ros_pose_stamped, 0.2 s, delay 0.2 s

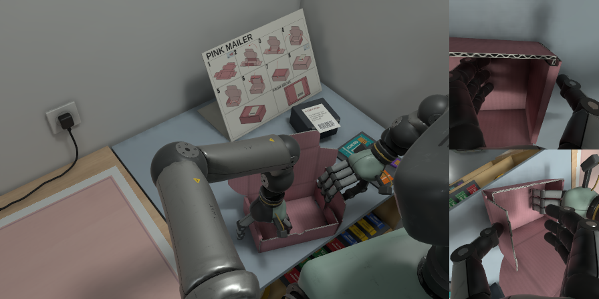R 459 -180 147, 5 59 -80, 6 80 60, 59, tips 0 -39 145, 23 37 147, 0 37 147, -23 38 147. L 487 6 26, 1 10 -99, 10 99 10, 96, tips 0 57 145, 23 -54 146, 0 -57 146, -23 -54 146. Base. Camera -78 323 1059, 63 -24 -74, -35 -94 0
right_pose: {position: {x: 0.4591, y: -0.1801, z: 0.1469}, orientation: {x: 0.038, y: 0.948, z: 0.314, w: 0.016}}
right_gripper: {position: 0.0586}
right_thumb: {thumb_x: 0.0000, thumb_y: -0.0390, thumb_z: 0.1454}
right_index: {index_x: 0.0230, index_y: 0.0374, index_z: 0.1470}
right_middle: {middle_x: 0.0000, middle_y: 0.0374, middle_z: 0.1471}
right_ring: {ring_x: -0.0230, ring_y: 0.0378, ring_z: 0.1469}
left_pose: {position: {x: 0.4871, y: 0.0063, z: 0.0255}, orientation: {x: 0.049, y: 0.998, z: 0.050, w: 0.004}}
left_gripper: {position: 0.0957}
left_thumb: {thumb_x: 0.0000, thumb_y: 0.0568, thumb_z: 0.1446}
left_index: {index_x: 0.0230, index_y: -0.0539, index_z: 0.1463}
left_middle: {middle_x: 0.0000, middle_y: -0.0567, middle_z: 0.1461}
left_ring: {ring_x: -0.0230, ring_y: -0.0540, ring_z: 0.1464}
base: {forward: 0.0000, left: 0.0000, turn_left: 0.000}

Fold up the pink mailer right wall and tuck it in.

right_pose: {position: {x: 0.4632, y: -0.1432, z: 0.1367}, orientation: {x: 0.037, y: 0.957, z: 0.288, w: 0.016}}
right_gripper: {position: 0.0387}
right_thumb: {thumb_x: 0.0000, thumb_y: -0.0321, thumb_z: 0.1443}
right_index: {index_x: 0.0230, index_y: 0.0343, index_z: 0.1460}
right_middle: {middle_x: 0.0000, middle_y: 0.0342, middle_z: 0.1461}
right_ring: {ring_x: -0.0230, ring_y: 0.0345, ring_z: 0.1459}
left_pose: {position: {x: 0.4857, y: 0.0053, z: 0.0148}, orientation: {x: 0.047, y: 0.996, z: 0.069, w: 0.005}}
left_gripper: {position: 0.0934}
left_thumb: {thumb_x: 0.0000, thumb_y: 0.0569, thumb_z: 0.1445}
left_index: {index_x: 0.0230, index_y: -0.0689, index_z: 0.1453}
left_middle: {middle_x: 0.0000, middle_y: -0.0539, middle_z: 0.1471}
left_ring: {ring_x: -0.0230, ring_y: -0.0628, ring_z: 0.1464}
